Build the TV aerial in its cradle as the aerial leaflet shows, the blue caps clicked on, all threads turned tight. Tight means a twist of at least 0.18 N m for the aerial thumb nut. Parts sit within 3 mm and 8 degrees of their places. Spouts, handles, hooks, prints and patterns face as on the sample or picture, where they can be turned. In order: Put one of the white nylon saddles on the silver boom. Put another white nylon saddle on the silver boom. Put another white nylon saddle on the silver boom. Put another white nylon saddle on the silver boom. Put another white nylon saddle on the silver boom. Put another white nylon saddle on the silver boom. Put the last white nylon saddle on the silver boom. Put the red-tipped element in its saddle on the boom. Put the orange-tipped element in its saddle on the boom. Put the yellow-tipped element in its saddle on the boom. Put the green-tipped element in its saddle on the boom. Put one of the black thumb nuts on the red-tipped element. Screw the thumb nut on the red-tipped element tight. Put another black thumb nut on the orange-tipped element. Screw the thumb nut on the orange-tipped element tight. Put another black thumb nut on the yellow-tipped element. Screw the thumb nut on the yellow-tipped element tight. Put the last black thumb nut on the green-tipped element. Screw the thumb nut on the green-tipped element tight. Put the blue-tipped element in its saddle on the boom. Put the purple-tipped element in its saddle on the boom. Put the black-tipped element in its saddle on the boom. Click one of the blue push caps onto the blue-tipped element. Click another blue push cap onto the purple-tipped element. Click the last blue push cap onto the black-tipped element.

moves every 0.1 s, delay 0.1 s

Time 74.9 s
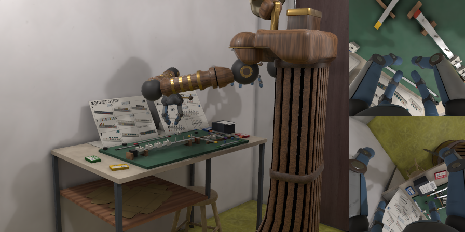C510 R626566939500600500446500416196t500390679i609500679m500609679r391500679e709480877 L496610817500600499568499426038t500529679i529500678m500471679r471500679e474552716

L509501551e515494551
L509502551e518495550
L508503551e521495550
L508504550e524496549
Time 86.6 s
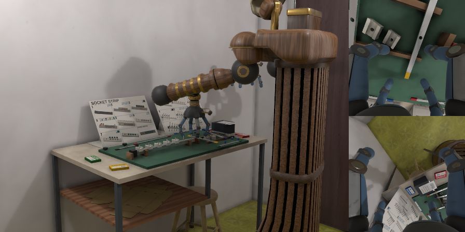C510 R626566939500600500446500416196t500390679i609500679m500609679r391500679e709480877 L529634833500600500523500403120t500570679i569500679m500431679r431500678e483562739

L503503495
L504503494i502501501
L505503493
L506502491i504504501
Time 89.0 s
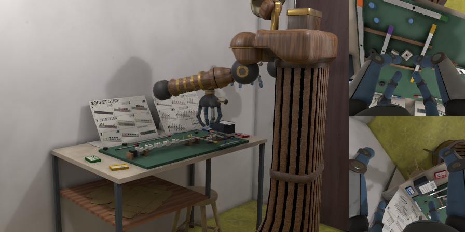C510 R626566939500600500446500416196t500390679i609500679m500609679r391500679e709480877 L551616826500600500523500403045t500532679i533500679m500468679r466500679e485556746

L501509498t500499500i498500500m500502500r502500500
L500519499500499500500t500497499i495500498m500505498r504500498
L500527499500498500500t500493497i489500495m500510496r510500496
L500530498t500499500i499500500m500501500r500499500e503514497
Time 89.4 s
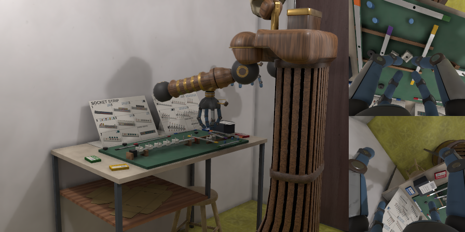C510 R626566939500600500446500416196t500390679i609500679m500609679r391500679e709480877 L551620826500600500523500403038t500529678i528500679m500472678r470500678e485558745

L500528498t500503501i505500502m500496502r497500502e503512498
L500523499r495500503e503511498
L501516499t500502501
L500510499t500498501i498500501m500502501r501500501
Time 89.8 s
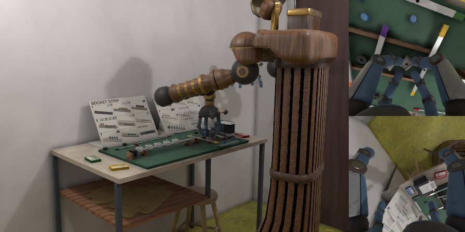C510 R626566939500600500446500416196t500390679i609500679m500609679r391500679e709480877 L551632825500600500524500403035t500528678i527500678m500473678r472500678e487564744

L500506498t500492500i491500500m500508500r507500500
Lt500489500i489500500m500511500r512500500
Lt500496498i494500497m500506497r506500497
L500500499t500494495i491500494m500512493r509500494
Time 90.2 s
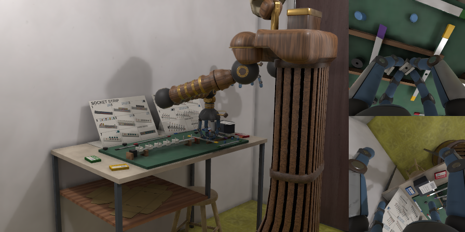C510 R626566939500600500446500416196t500390679i609500679m500609679r391500679e709480877 L551636825500600500524500403028t500524680i523500680m500476680r476500679e487566743

Lt500489493i485500490m500518489r513500491
Lt500489494
L501497499
L501490499i487499493m501516491
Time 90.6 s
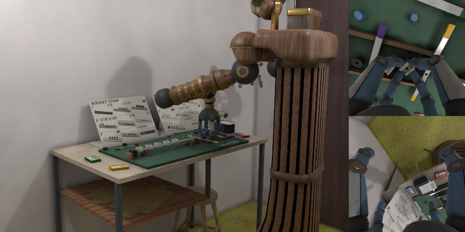C510 R626566939500600500446500416196t500390679i609500679m500609679r391500679e709480877 L551636825500600500524500403027t500523678i521500677m499477678r479500677e487566743

L500480498500499500500r512499494
L497468496500495500500e495486501
L493460493500492500500e492481498
L485461485500490500500e488483488
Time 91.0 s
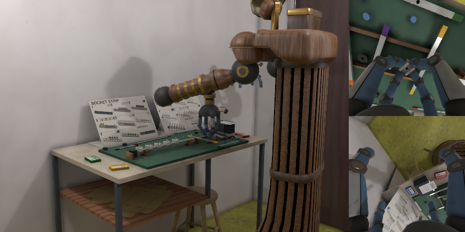C510 R626566939500600500446500416196t500390679i609500679m500609679r391500679e709480877 L551630825500600500526500403027t500523678i521500677m500477678r479500677e486563743

L476466477500489500500e485486477
L469476471500489500500e484492467
L465485468500489500500e481484460
L464494466499489500500t500489494i487500493m501517491r511500495e481477458
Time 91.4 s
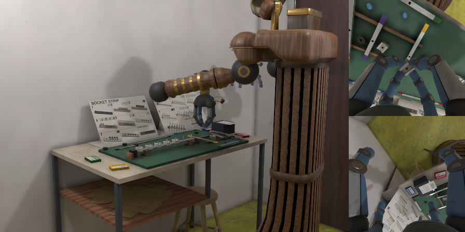C510 R626566939500600500446500416196t500390679i609500679m500609679r391500679e709480877 L543614818500600501540501409027t500523678i521500677m500477678r479500677e479557733

L463499466499489500500e485485455
L463502466499489500500e490499453
L464505467499490500500e493504453
L468508470500491500500e497505459
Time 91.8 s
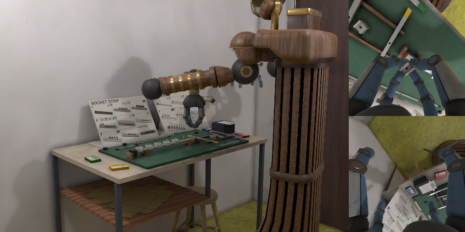C510 R626566939500600500446500416196t500390679i609500679m500609679r391500679e709480877 L527612803500600501555501417026t500523678i521500677m500477678r479500677e473551711

L474509475500492500500e499505466
L481508482499493500500e500504477
L487506488499495500500e500503485
L494503494
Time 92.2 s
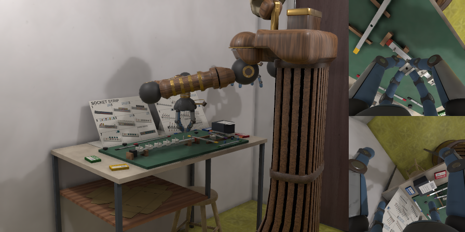C510 R626566939500600500446500416196t500390679i609500679m500609679r391500679e709480877 L513616791501600500567500426026t500523678i521500677m500477678r479500677e472553695

L499501497500500501500
hold
hold
hold
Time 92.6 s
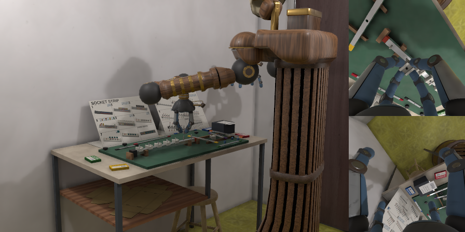C510 R626566940500600500446500416196t500390679i609500679m500609679r391500679e709480877 L512617789500600500568500427026t500523678i521500677m500477678r479500677e472554693

L500501499
L500504499
L500505499
L500505499
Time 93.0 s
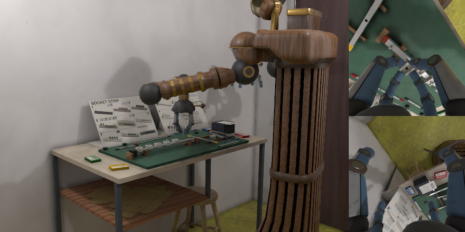C510 R626566939500600500446500416196t500390679i609500679m500609679r391500679e709480877 L512619789500600500568500427026t500523678i521500677m500477678r479500677e472554693

L500505498
L500505498
L500505499
L501505499
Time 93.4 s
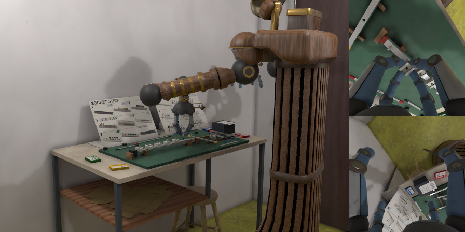C510 R626566939500600500446500416196t500390679i609500679m500609679r391500679e709480877 L511621789500600500568500427026t500523678i521500677m500477678r479500677e473556693

L501505499t500488494m502517491r510499495
L501505498
L500505498
L500505499
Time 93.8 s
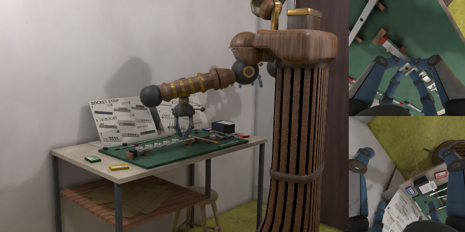C510 R626566939500600500446500416196t500390679i609500679m500609679r391500679e709480877 L512623789500600500568500427026t500523678i521501677m500477678r479500677e473557693

L501505499
L501505499
L500505498
L500504498
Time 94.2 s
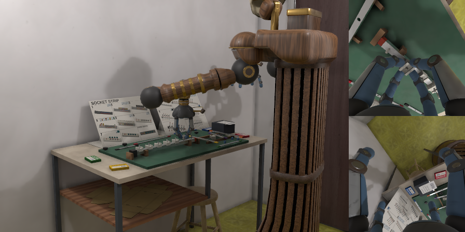C510 R626566939500600500446500416196t500390679i609500679m500609679r391500679e709480877 L512626789500600500568500427026t500523678i521501677m500477678r479500677e473559692

L500504499
L500505499t500491495i491499495m501513493r507500496
Lt500497499i497500499m500505498r502500499
Lt500501500i501500500m500499500r499500500
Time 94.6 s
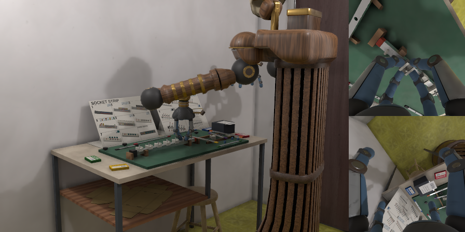C510 R626566939500600500446500416196t500390679i609500679m500609679r391500679e709480877 L512628789500600500568500427027t500523678i522500678m500477678r479500677e474560692

Lt500501500i501500500m500499500r499500500
Lt500502500i501500500m500499500r498500500
Lt500502500i502500500m500498500r498500500
Lt500506500i506500500m500494500r494500501
Li507500500r494500501
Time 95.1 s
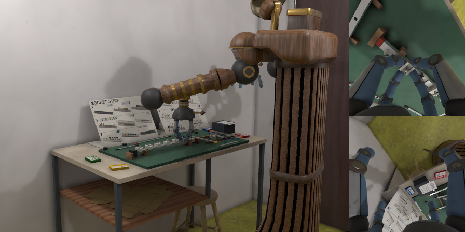C510 R626566939500600500446500416196t500390679i609500679m500609679r391500679e709480877 L512628789500600500568500427032t500526678i524500678m500474679r476500677e474560692

Lr494500501
hold
Lm500499500
Lr498500500
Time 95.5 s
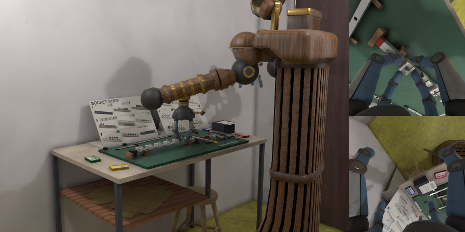C510 R626566939500600500446500416196t500390679i609500679m500609679r391500679e709480877 L512628789500600500568500427042t500531678i530500678m500469679r470500678e474560692

Li501500500
hold
Lt500501501i501499501r498500501
Li502499501
hold
L500498499
L500490499e498493502
L501480499t500496499i498500500m500502500r502500500e497488505
L506469503500498500500t500494500i495500500m500505500r505500500e496485511
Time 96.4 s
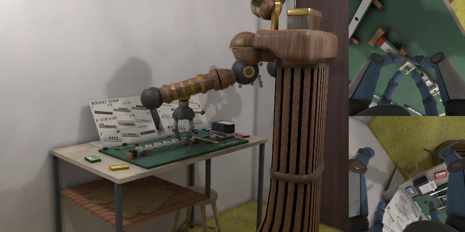C510 R626566939500600500446500416196t500390679i609500679m500609679r391500679e709480877 L511627789500600500568500427044t500532679i532500679m500469679r468500679e474559692

L512464509500495500500r505500500e496484520
L522470520500493500500t500495500i495500500m500505500r505500500e498488534
L532481529500492500500t500495500i495500500m500505500r506500500e502494548
L538490533500491500500t500499500i498500500m500502500r502500500e506499553
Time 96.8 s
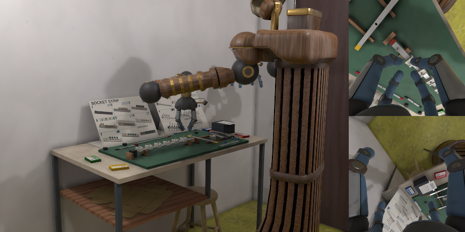C510 R626566939500600500446500416196t500390679i609500679m500609679r391500679e709480877 L517613794500600500573500431033t500526679i527500679m500473679r473500679e472552701

L539495534500491500500t500493496i490500495m500510495r511500495e510502554
L538498534500491500500t500499500i498500500m500502500r502500500e513503553
L538501533501491499500t500495498i493500497m500507497r507500497e516504550
L538503533501491500500t500491496i487500494m500513494r513500493e518504548
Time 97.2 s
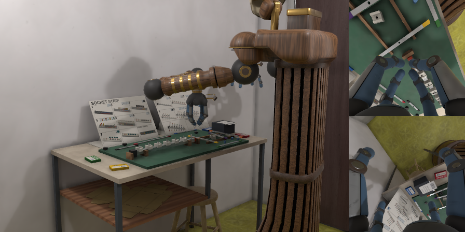C510 R626566940500600500446500416196t500390679i609500679m500609679r391500679e709480877 L533610810500600499582500442020t500520677i520500677m500480677r481500677e476552725

L537505532501492500500t500502501i502500501m500498501r497500501e520505546
L534507529501493500500i506500504m500493504r493500504e520506540
L529508524501493500500i509500505e519507533
L521508517501495500500e514506522
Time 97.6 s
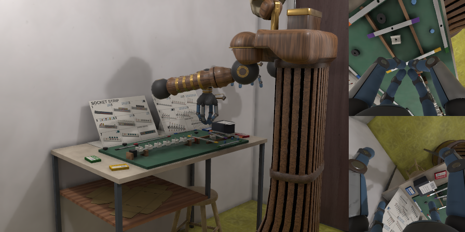C510 R626566939500600500446500416196t500390679i609500679m500609679r391500679e709480877 L549613825500600499588500453019t500520678i518500677m500482677r481500677e484554745

L513507511501497499500e509505513
L506503504501498499500
L502500500
hold
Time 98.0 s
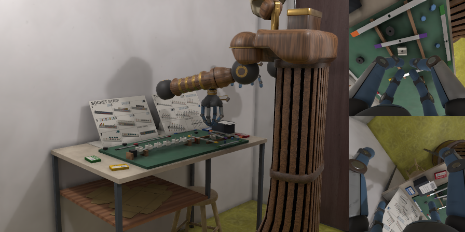C510 R626566939500600500446500416196t500390679i609500679m500609679r391500679e709479877 L555616831500600499591499458025t500522679i522500679m500478679r478500679e488556752

hold
L500508498
L500518498
L500524498
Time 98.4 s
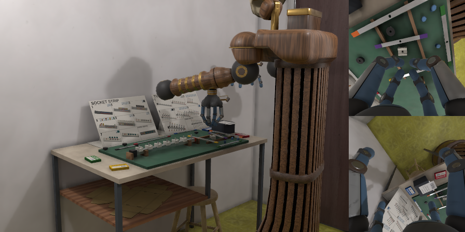C510 R626566939500600500446500416196t500390679i609500679m500609679r391500679e709480877 L556616831500600500591500459025t500522679i522500679m500478679r478500679e488557752

L500526498
L500525498e503511498
L501520498e502507499
L501514498
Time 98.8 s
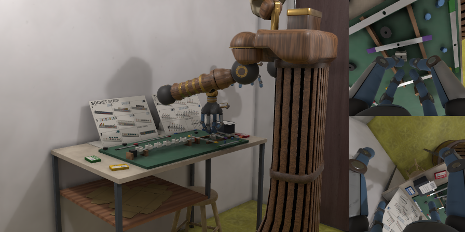C510 R626566939500600500446500416196t500390679i609500679m500609679r391500679e709479877 L555629831500600499591499459025t500522679i522500679m500478679r478500679e490563750

L501510499
L500505499
L500503498
L499502497
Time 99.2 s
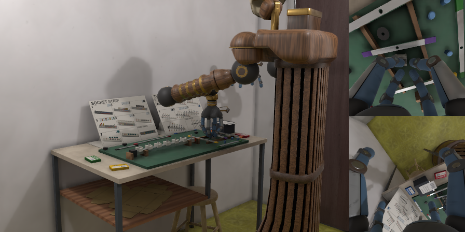C510 R626566939500600500446500416196t500390679i609500679m500609679r391500679e709480877 L556633831501600500591499459025t500522679i521500678m500478679r478500679e490565750

L497502495
L496502492i503500502
L495501490i504500502
L494501489i505500503
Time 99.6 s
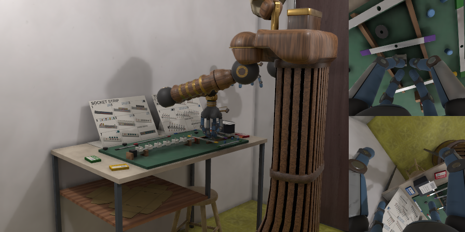C510 R626566939500600500446500416196t500390679i609500679m500609679r391500679e709480877 L555634830501600500591500459025t500522679i520500677m500478679r478500679e489565748

L494502489
L495502489
L495502490i504500502
L497502493
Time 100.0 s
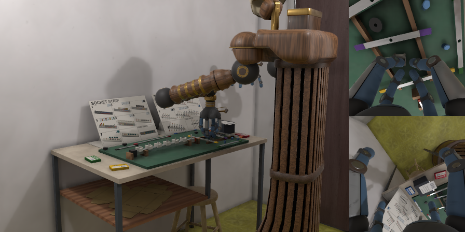C510 R626566939500600500446500416196t500390679i609500679m500609679r391500679e709480877 L553633826501600501591500459025t500522679i521500678m500478679r478500679e487566744

L499501496t500503500i507500502m500497500r497500500
L499494497t500507500i512500502m500493500r493500500e499492504
L500485498500501501500i512500502
L501482499500505501500i505500500
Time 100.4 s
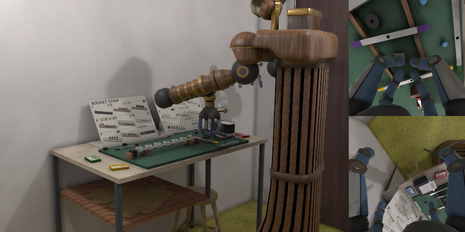C510 R626566939500600500446500416196t500390679i609500679m500609679r391500679e709480877 L552633824501600500591500459031t500525679i527500680m500475679r476500679e486565743

L501484499500509500500i498500499
L501486499500513500500r499500500
L500487500500516500500
L501488501499518500500
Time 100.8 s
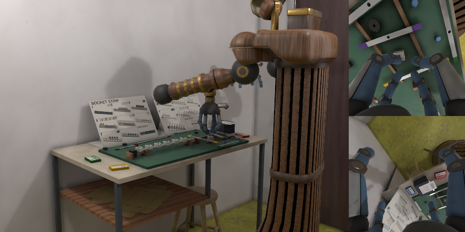C510 R626566939500600500446500416196t500390679i609500679m500609679r391500679e709480877 L552626825500600501585500447039t500529679i531500680m500471679r471500679e485560744

L502488502499518500500
L502489503500517500500e500485508
L503489503500517500500e500487507
L503490504500518500500e502490508
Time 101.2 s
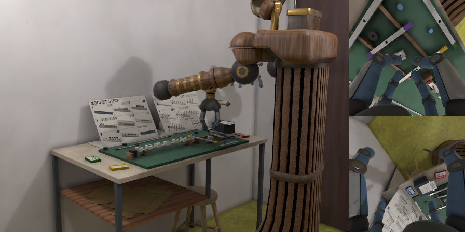C510 R626566939500600500446500416196t500390679i609500679m500609679r391500679e709480877 L552621826500600500568500426039t500529679i530500679m500471679r471500679e485555747

L504491506500518500500e503490510
L504492507500517500500
L504494507501515500500
L502496503501509500500
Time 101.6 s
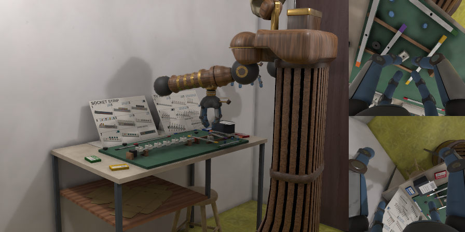C510 R626566939500600500446500416196t500390679i609500679m500609679r391500679e709480877 L554617829500600500545500411039t500529679i530500679m500471679r471500679e486550750

L501498500500503500500
hold
hold
L500509500
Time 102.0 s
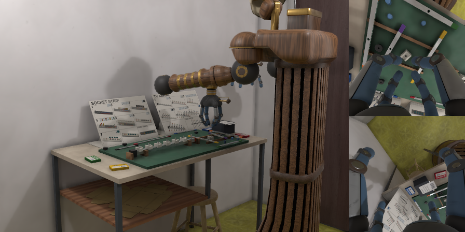C510 R626566939500600500446500416196t500390679i609500679m500609679r391500679e709480877 L554616830500600500537500407039t500529679i530500679m500471679r471500679e486549751

L500519501
L500527501
L500530500e504514500
L500527499e503512499
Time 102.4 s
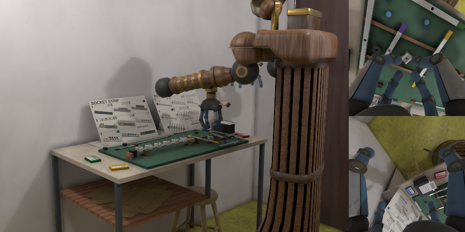C510 R626566939500600500446500416196t500390679i609500679m500609679r391500679e709480877 L554624831500600500537500407039t500529679i530500679m500471679r471500679e487554751

L500522499e503511499
L500516499e502509499
L500511498t500497500i496500500m500503500r503500500
L500505498t500492500i491500500m500509500r509500500
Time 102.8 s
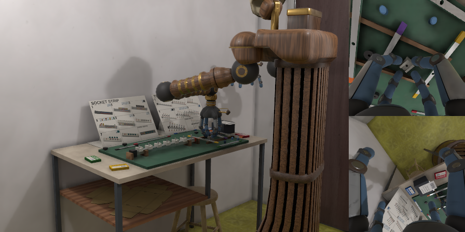C510 R626566939500600500446500416196t500390679i609500679m500609679r391500679e709479877 L554634831500600500538500407039t500529679i530500679m500471679r471500679e488559751

L500502499t500493500i493500499m500506500r506500500
Lt500496498i493500497m500507497r507500497
Lt500493495i489500493m500512493r511500493
Lt500489493i484500491m500518490r515500491
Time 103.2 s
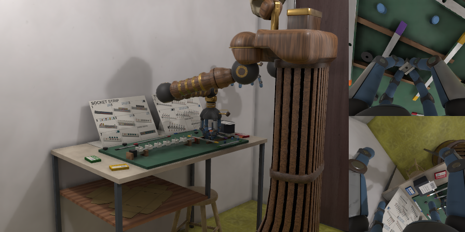C510 R626566939500600500446500416196t500390679i609500679m500609679r391500679e709480877 L554636831500600500538500407029t500524679i523500679m500476680r477500679e488560750

Lm500516491
L501497498i486500493r513500494
L501490498
L500480498
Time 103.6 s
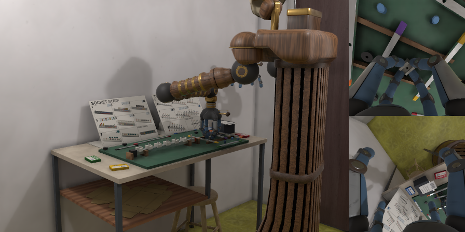C510 R626566939500600500446500416196t500390679i609500679m500609679r391500679e709480877 L554636831500600500538500407027t500523678i522501677m500477678r479500677e488560750

L497468496500496500500e496484501
L493460492500493500500e492481496
L485461484500491500500e487482486
L477468476500490500500e483486475
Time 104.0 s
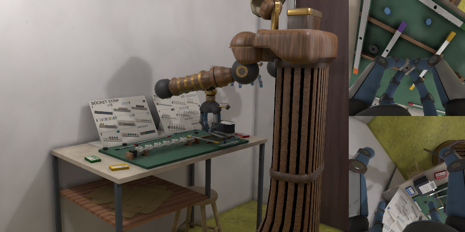C510 R626566940500600500446500416196t500390679i609500679m500609679r391500679e709479877 L553623830500600500542500409027t500523678i522501677m500477678r479500677e486553749

L470479469500491500500e481492465
L466489465500491500500e482498459
L465498463499490500500e484502456
L466503465499490500500e486503455
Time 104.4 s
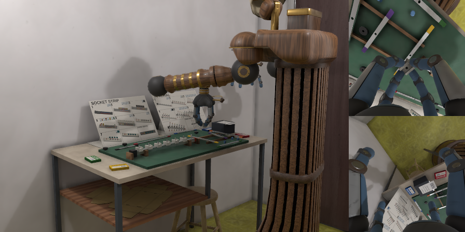C510 R626566939500600500446500416196t500390679i609500679m500609679r391500679e709480877 L542613819500600501554501416027t500523678i522501677m500477678r479500677e478550733

L470507469499492500500e490504460
L474508473499493500500e493505465
L481507480499494500500e496504475
L488505486
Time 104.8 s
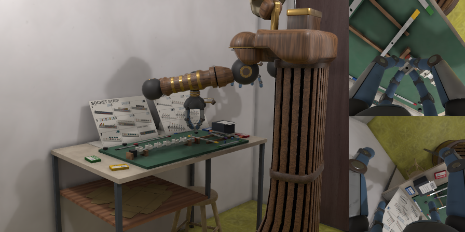C510 R626566939500600500446500416196t500390679i609500679m500609679r391500679e709480877 L527616804500600501566500425027t500523678i522501677m500477678r479500677e473552714

L494503493500499500500
L498501497500499500500
hold
hold
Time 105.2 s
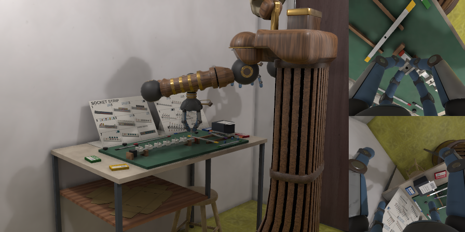C510 R626566939500600500446500416196t500390679i609500679m500609679r391500679e709480877 L523617800501600500568500427027t500523678i522501677m500477678r479500677e473553709

hold
L500501499
L500504499500501501500
L500505498
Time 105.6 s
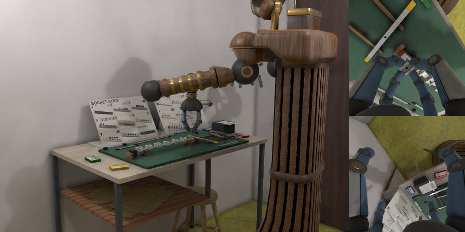C510 R626566939500600500446500416196t500390679i609500679m500609679r391500679e709480877 L523618800500600500568500427027t500523678i522501677m500477678r479500677e473553709

L501505498500501500500i487500494r513500493
L500505498
L500505499
L500505499
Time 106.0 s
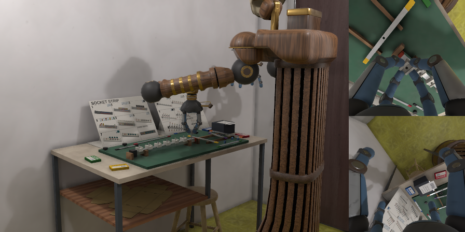C510 R626566939500600500446500416196t500390679i609500679m500609679r391500679e709480877 L523620800500600500567500426027t500523678i522501678m500477678r479500677e473554709

L501505499
L500505498
L500504498
L500504499
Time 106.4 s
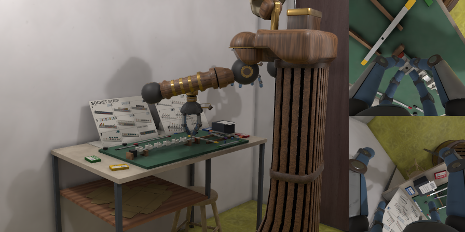C510 R626566939500600500446500416196t500390679i609500679m500609679r391500679e709480877 L523623800500600500567500426026t500523678i522501678m500477678r479500677e473555709

L501505499
L501505498
L500505498
L500505499
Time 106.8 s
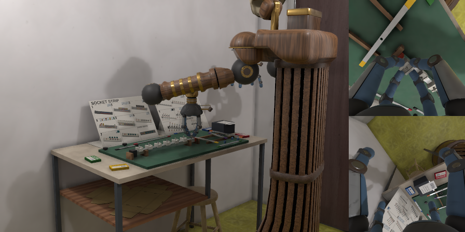C510 R626566939500600500446500416196t500390679i609500679m500609679r391500679e709480877 L523625800500600500567500426026t500523678i522501678m500477678r479500677e474557708

L501505499
L501504499t500492496i491500495m500511494r509500495
L500502499t500498499i497500499m500503499r503500499
Lt500501500i501500500m500499500r499500500
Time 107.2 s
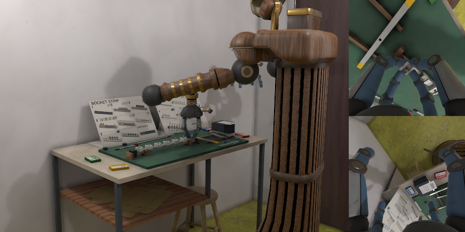C510 R626566939500600500446500416196t500390679i609500679m500609679r391500679e709480877 L523628800500600500567500426027t500523678i522501678m500477678r479500677e474558708

L500500498t500501500i501500500m500499500r499500500
Lt500502500i502500500m500499500r498500500
Lt500502500i502500500m500498500r498500500
Lt500506500i507500500m500494500r493500500
